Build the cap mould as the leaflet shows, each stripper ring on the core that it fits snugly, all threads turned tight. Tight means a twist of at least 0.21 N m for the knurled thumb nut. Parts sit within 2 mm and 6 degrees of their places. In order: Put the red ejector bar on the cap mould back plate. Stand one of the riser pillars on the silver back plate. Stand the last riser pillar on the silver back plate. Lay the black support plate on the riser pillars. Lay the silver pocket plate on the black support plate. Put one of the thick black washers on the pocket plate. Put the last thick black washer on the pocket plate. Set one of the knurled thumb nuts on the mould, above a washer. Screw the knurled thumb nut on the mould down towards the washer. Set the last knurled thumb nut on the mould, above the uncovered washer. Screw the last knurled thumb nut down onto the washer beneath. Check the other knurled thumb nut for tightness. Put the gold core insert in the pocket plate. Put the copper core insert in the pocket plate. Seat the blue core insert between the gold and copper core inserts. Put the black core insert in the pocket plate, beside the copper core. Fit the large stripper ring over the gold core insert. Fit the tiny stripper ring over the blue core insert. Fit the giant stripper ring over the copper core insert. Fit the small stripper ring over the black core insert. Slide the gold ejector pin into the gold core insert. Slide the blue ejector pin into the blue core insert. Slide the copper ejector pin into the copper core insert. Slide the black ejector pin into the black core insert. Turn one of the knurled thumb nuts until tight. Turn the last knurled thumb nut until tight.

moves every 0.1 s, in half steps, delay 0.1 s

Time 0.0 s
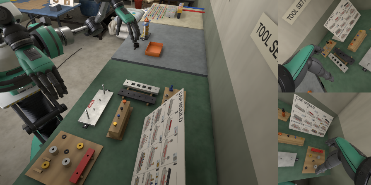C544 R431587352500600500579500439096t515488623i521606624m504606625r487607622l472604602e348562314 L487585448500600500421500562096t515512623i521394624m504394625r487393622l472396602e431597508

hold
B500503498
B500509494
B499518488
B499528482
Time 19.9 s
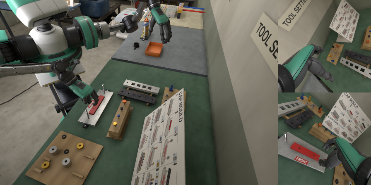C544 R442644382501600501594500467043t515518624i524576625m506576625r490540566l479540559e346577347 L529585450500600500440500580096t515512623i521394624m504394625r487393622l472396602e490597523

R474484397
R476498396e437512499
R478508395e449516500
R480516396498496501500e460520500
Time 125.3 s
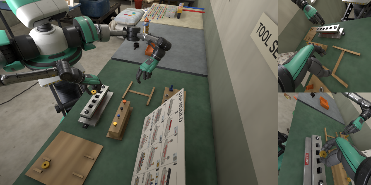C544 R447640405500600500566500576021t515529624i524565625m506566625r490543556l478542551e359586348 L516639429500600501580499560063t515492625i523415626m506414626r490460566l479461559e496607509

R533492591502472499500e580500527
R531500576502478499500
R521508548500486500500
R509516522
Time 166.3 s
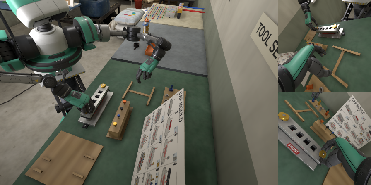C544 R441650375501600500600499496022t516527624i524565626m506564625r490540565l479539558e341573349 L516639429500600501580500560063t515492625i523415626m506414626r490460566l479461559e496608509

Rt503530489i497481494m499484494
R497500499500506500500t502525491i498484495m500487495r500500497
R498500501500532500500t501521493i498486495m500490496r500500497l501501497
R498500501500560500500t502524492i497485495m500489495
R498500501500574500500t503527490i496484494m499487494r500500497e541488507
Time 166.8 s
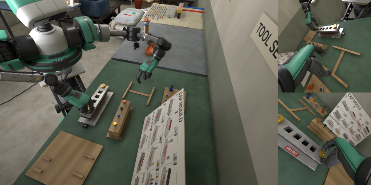C544 R441650375501600500596499473021t514528624i525564626m507564625r491540561l480540555e343572349 L516639429500600501580500560063t515492625i523415626m506414626r490460566l479461559e496608509

R498500501500578500500t504528489i496483494m499486494r499500497l500500498
R498500501500578500500l500500498e565486515
R498498501500576500500r500501497
R498498501498576501500r500501498l500501499
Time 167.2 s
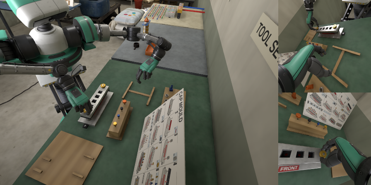C544 R441650375501600500566499425021t514528624i524564626m506564625r490540558l479540552e356570352 L516639429500600501580500560063t515492625i523415626m506414626r490460566l479461559e496607509

R499498503498572501500e570494524
R499498503500544500500
R498498501500516500500r500501499l500501499
hold
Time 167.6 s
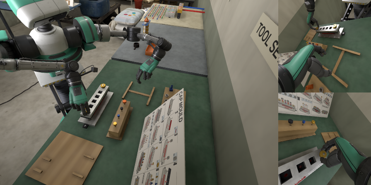C544 R441650375501600499537499407021t514528624i524564626m506564625r490541557l479541552e365569355 L516639429500600501580500560063t515492625i523415626m506414626r490460566l479461559e497608509

hold
R498498501501530502500t505528490r499501499
R498498501501562502500e551502522
R501498502500576500500
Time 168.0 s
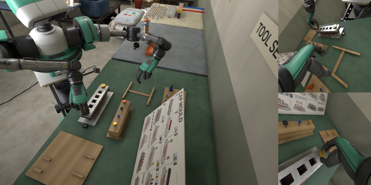C544 R441650375500600499514499401021t515528624i524564626m506564625r490542556l478542551e371570357 L516639429500600501580500560063t515492625i523415626m506414626r490460566l479461559e496607509

R501498502500576500500t504525491i498484494m499488495r500501500
R501498502500576500500t503519494i498487496m500490496
R501498502500576500500t504522492i498485495m500489495e547520524
R501498502500576500500t504521494i497487496m500490496
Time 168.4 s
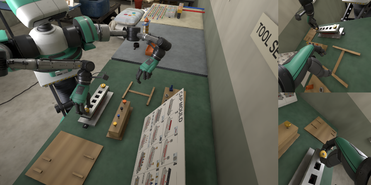C544 R441650375500600499458499409021t514528624i524564626m506564625r490543556l478542551e381574362 L516639429500600501580500560063t515492625i523415626m506414626r490460566l479461559e496607509

R504498503500570500500t504523492i497486495m499489495e536502527
R503498501500544500500t504526491i497484495m499487495
Rt504528490i497482494m499486494
R501498502
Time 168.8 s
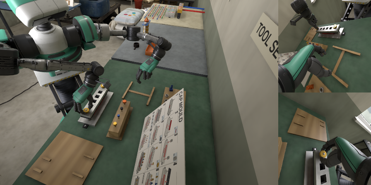C544 R441650375499600499430499429020t514528624i524564626m506564625r490543556l478542551e386575365 L516639429500600501580500560063t515492625i523415626m506414626r490460566l479461559e496607509

hold
Rt503521493i498486495m500489495
Rt501507498i499495499m500496499
Rt500499500i500501500m500501500
Rt500499500m500501500
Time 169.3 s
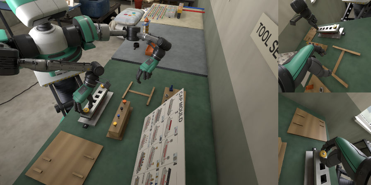C544 R441650375499600499430499429023t514527624i525566626m505565626r490543556l478542551e386575365 L516639429500600501580500560063t515492625i523415626m506414626r490460566l479461559e496607509

Rt500498500i500501500m500502500
Rt500498500i500502500m500502500
Rt500495500i499506499m500505499r500499501l500499501
Ri499507499m501506499r500500503l501497503
Ri499504499m501504500r500499504l500498505
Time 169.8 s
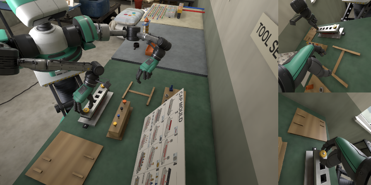C544 R441650376500600499430499428031t514524624i524570626m505570625r490542557l478541551e386574365 L516639429500600501580500560063t515492625i523415626m506414626r490460566l479461559e496607509

Ri500501500r500497505
R500500500500494500500t501496500i500502500m500502500r500497504l500500502
R497500499500458500500i500502500m500502500r500498504l501500502e485482496
R497500499500420500500r500500502
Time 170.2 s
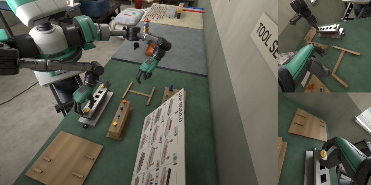C544 R442650376500600499434499425038t515520624i524574625m506573625r490540562l478539556e385573365 L516639429500600501580500560063t515492625i523415626m506414626r490460566l479461559e496607509

R496498500500402500500r500500502e449468478
R497496499500398500500r500500502l500500502
R496500500500398500500e430474470
R497502499500398500500r500501501l500500502
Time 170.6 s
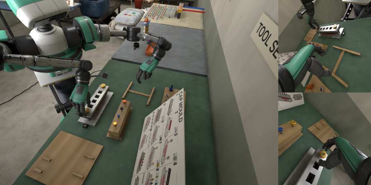C544 R441650375500600499502499400041t515518624i524575625m506574625r490539565l479539558e372567359 L516639429500600501580500560063t515492625i523415626m506414626r490460566l479461559e496607509

R499500498502400499500r500501501e412494465
R499500498502400499500
R499498498502398499500e405512471
R498500496500400500500
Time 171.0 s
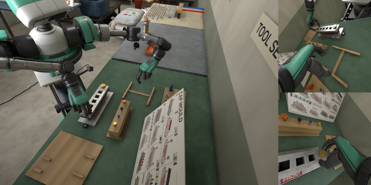C544 R441650375500600500571499429041t515518624i524575625m506574625r490540566l478539559e353567352 L516639429500600501580500560063t515492625i523415626m506414626r490460566l479461559e496607509

R498500496500410500500e430512485
R499500498502420499500e457496499
R503498496502436499500t500504500i500496500m500496500
R503498496502466499500i500495500m500495500
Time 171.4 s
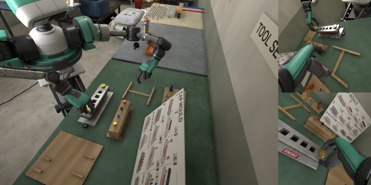C544 R441650375500600499599499487041t515518624i524575625m506574625r490540566l478539559e343567351 L516639429500600501580500560063t515492625i523415626m506414626r490460566l479461559e496607509

R501500497i500495500m500495500
Rt500503500i500495500m500495500
Rt500503500i500495500m500495500
Ri500495500m500495500
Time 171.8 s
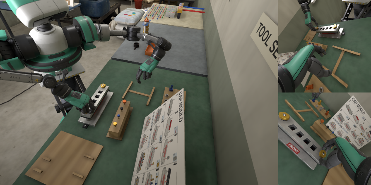C544 R441650375501600500600499496030t515523624i524569625m506568625r490540566l478539559e342568351 L516639429500600501580500560063t515492625i523415626m506414626r490460566l479461559e496607509

R500500500t500503501i500499500m500495500
Rt500503501m501500500
Rt500504501m500501500
Rt500503499i500498499m500498499
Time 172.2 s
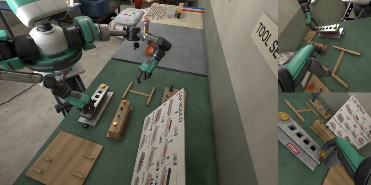C544 R441650374501600500600499496026t515526625i524567626m507566626r490540566l478539559e342568351 L516639429500600501580500560063t515492625i523415626m506414626r490460566l479461559e496607509

Rt501514496i499492498m499491497r500500498l500500499
Rt502522493i498487497m499486495r500500497l501500497
R500500500500510500500
R498500501500534500500i498488497r500500497
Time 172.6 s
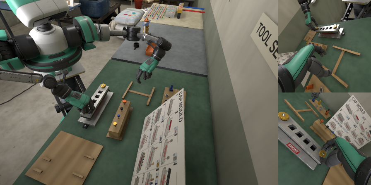C544 R441650374501600500600499493021t515528624i524566625m505563625r490540564l479539557e342568351 L516639429500600501580500560063t515492625i523415626m506414626r490460566l479461559e496607509

R498498501500552500500m500490496r500500497l501501498e521488507
R499498503499560498500t503524492i498486496m500489496l501501498
R499498503500562500500t503527490i498485495m500487495r500500497l500500498
R499498503500562500500t504530488i498484494m500486493l500500498e548490512
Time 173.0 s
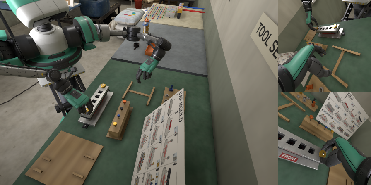C544 R441650375501600500588499453020t514528624i524565625m505563625r490540561l479540555e348566352 L516639429500600501580500560063t515492625i523415626m506414626r490460566l479461559e496607509

R499498503498562501500m500486493r500500497l500500498
R499498503498562501500l500501498
R501498502500562500500r500501498l500501498e557488521
R502498504500560500500
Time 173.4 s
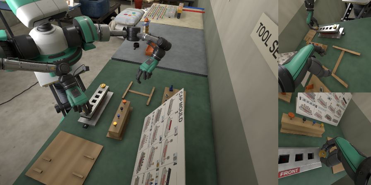C544 R441650375501600500558499418020t513529624i525565625m506562625r490540558l479541552e359564355 L516639429500600501580500560063t515492625i523415626m506414626r490460566l479461559e496607509

R502498504498552501500
R501498502499528503500t507529489r499501499l500501499
R501498502501508502500
hold
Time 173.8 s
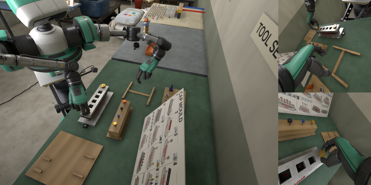C544 R441650375500600499537499407020t513529624i525565625m506563625r490541557l478542551e366564358 L516639429500600501580500560063t515492625i523415626m506414626r490460566l479461559e496607509

Rr500501499
R503498501500510500500
R504498503500534500500
R504498503500552500500t508529488i496484495r500501499e546504522
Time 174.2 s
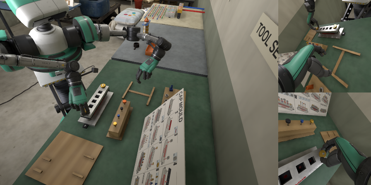C544 R441650375501600499526499403020t513529624i525565625m506563625r490542556l478542551e369565359 L515639429500600501580500560063t515492625i523415626m506414626r490460566l479461559e496607509

R504498503500560500500
R505498502500562500500
R504498500500562500500
R504498500500562500500e537514517
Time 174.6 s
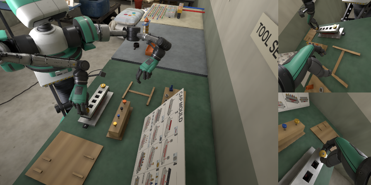C544 R441650375500600499482499402020t514529624i523565625m506563625r490543556l478542551e378567363 L515639429500600501580500560063t515492625i523415626m506414626r490460566l479461559e496607509

R504498500500562500500
R504498500500562500500
R504496500500562500500
R504496500500554500500e521514512
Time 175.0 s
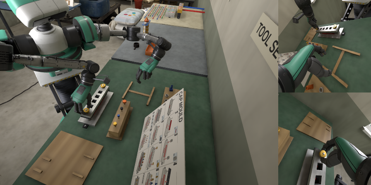C544 R441650375500600499440499420020t511529624i523565625m506563625r490543556l478542551e385572366 L516639429500600501580500560063t515492625i523415626m506414626r490460566l479461559e496607509

R504498500500530500500t512529488
hold
R502496499
hold
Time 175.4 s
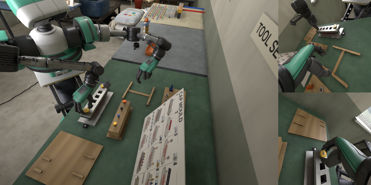C544 R441650375499600499431499428020t512529624i523565625m506564625r490543556l478542551e386572367 L516639429500600501580500560063t515492625i523415626m506414626r490460566l479461559e496608509

Rt508519495i499490497m500490497
Rt500503499i500498499m500498499
Rt499500500i500501500m500501500
Rt499499500i499502500m500501500
Rt500499500i499502500m500502500
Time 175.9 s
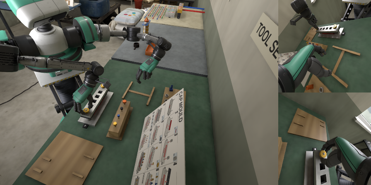C544 R441650375500600499430499428024t511527624i524566625m506566626r490543556l478542551e386572367 L516639429500600501580500560063t515492625i523415626m506414626r490460566l479461559e496608509

Rt500498500i500503500
Rt502494500i500506500m500506499r500498502l500499502
Rt503495500i500504500m500506499r500499503l500499503
Rt503497500r500498507l501497504
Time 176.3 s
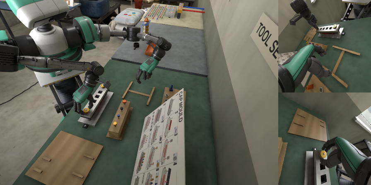C544 R441650375500600499430499428034t513522624i524572625m506571625r490541557l478541552e386572367 L516639429500600501580500560063t515492625i523415626m506414626r490460566l479461559e496608509

Rm500501500l501498505
R498500501500486500500t501497500i500503500m500502500r500499503l500500504
R498500501500452500500r500500502l500500503
R498500501500422500500r500500502
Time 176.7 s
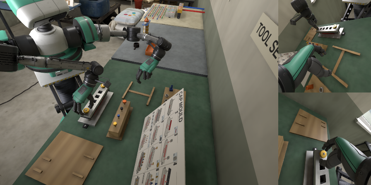C544 R441650375500600499443499418039t514520624i524574625m506574625r490540563l478540557e384571366 L516639429500600501580500560063t515492625i523415626m506414626r490460566l479461559e497608509

R498500501500412500500l501500502e455470482
R497498499500410500500r500500502
R497498499500410500500r500500502
R497500499500410500500l500500501e432484471
